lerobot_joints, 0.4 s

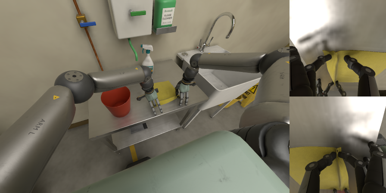R joints 101 66 -124 94 -62 6 -60, 500 -438 16, 4 8 -100, -100 4 -4, 1, tips 0 -11 142, 23 83 143, 0 7 144, -23 78 145. L joints 89 -18 -113 60 -54 11 -10, 510 -235 21, 2 -27 -96, 100 -5 4, 32, tips 0 26 145, 23 -101 130, 0 -24 146, -23 -103 129. Torso joints 711. Camera 125 -28 631, 58 -21 -79, -34 -94 0
{"right_j1.pos": 101.0, "right_j2.pos": 65.5, "right_j3.pos": -124.0, "right_j4.pos": 94.2, "right_j5.pos": -61.6, "right_j6.pos": 5.6, "right_j7.pos": -59.7, "right_grip.pos": 0, "right_thumb_x.pos": 0.0, "right_thumb_y.pos": -11.3, "right_thumb_z.pos": 142.4, "right_index_x.pos": 23.0, "right_index_y.pos": 83.2, "right_index_z.pos": 142.6, "right_middle_x.pos": 0.0, "right_middle_y.pos": 6.9, "right_middle_z.pos": 144.0, "right_ring_x.pos": -23.0, "right_ring_y.pos": 77.9, "right_ring_z.pos": 144.9, "left_j1.pos": 89.1, "left_j2.pos": -18.3, "left_j3.pos": -112.6, "left_j4.pos": 59.5, "left_j5.pos": -54.1, "left_j6.pos": 11.2, "left_j7.pos": -10.1, "left_grip.pos": 25, "left_thumb_x.pos": 0.0, "left_thumb_y.pos": 25.8, "left_thumb_z.pos": 144.9, "left_index_x.pos": 23.0, "left_index_y.pos": -101.4, "left_index_z.pos": 130.4, "left_middle_x.pos": 0.0, "left_middle_y.pos": -23.8, "left_middle_z.pos": 146.4, "left_ring_x.pos": -23.0, "left_ring_y.pos": -102.5, "left_ring_z.pos": 128.9, "t1.pos": 710.9}

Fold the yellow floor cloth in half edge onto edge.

{"right_j1.pos": 100.3, "right_j2.pos": 65.3, "right_j3.pos": -124.3, "right_j4.pos": 93.6, "right_j5.pos": -60.9, "right_j6.pos": 5.7, "right_j7.pos": -60.1, "right_grip.pos": 0, "right_thumb_x.pos": 0.0, "right_thumb_y.pos": -8.0, "right_thumb_z.pos": 142.0, "right_index_x.pos": 23.0, "right_index_y.pos": 77.7, "right_index_z.pos": 145.3, "right_middle_x.pos": 0.0, "right_middle_y.pos": 0.6, "right_middle_z.pos": 141.5, "right_ring_x.pos": -23.0, "right_ring_y.pos": 78.1, "right_ring_z.pos": 144.8, "left_j1.pos": 88.0, "left_j2.pos": -18.9, "left_j3.pos": -113.4, "left_j4.pos": 58.1, "left_j5.pos": -53.5, "left_j6.pos": 11.2, "left_j7.pos": -10.7, "left_grip.pos": 26, "left_thumb_x.pos": 0.0, "left_thumb_y.pos": 26.0, "left_thumb_z.pos": 144.9, "left_index_x.pos": 23.0, "left_index_y.pos": -103.0, "left_index_z.pos": 128.7, "left_middle_x.pos": 0.0, "left_middle_y.pos": -23.9, "left_middle_z.pos": 146.4, "left_ring_x.pos": -23.0, "left_ring_y.pos": -102.8, "left_ring_z.pos": 128.6, "t1.pos": 710.2}
